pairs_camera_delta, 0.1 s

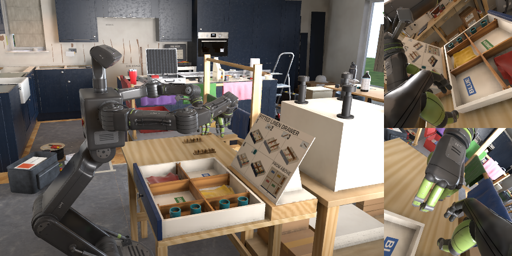R 146 24 1701, 0 95 33, -12 -32 94, 45, tips 14 17 125, 24 78 126, 6 77 125, -10 40 66, -21 39 60. L 47 15 1730, 3 97 25, -48 -20 85, 46, tips 14 -16 124, 24 -77 125, 6 -78 125, -10 -41 66, -21 -39 59. Base. Camera 717, 0 -96 -28

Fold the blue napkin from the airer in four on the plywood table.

R: position x=+1 y=-19 z=-1 rotation rx=+1.0 ry=+6.3 rz=+1.7 grip=+1 thumb thumb_x=+0 thumb_y=+0 thumb_z=+0 index index_x=+0 index_y=+0 index_z=+0 middle middle_x=+0 middle_y=+0 middle_z=+0 ring ring_x=+0 ring_y=+0 ring_z=+0 little little_x=+0 little_y=+0 little_z=-1 | L: position x=-1 y=-27 z=+31 rotation rx=-0.5 ry=-5.2 rz=-1.9 thumb thumb_x=+0 thumb_y=+0 thumb_z=+0 index index_x=+0 index_y=+0 index_z=+0 middle middle_x=+0 middle_y=+0 middle_z=+0 ring ring_x=+0 ring_y=+0 ring_z=+0 little little_x=+0 little_y=+0 little_z=+0 | base forward=+0 left=+0 turn_left=+0.0
